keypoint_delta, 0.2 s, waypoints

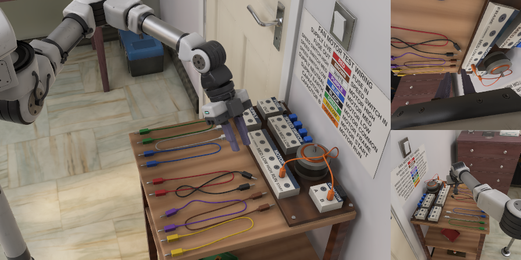R 104 863 892, 35 83 -44, 79 -1 61, 24. Base. Camera 1802, 0 68 74, 100 1 0

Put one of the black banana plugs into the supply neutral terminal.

R454534515559475497543475514
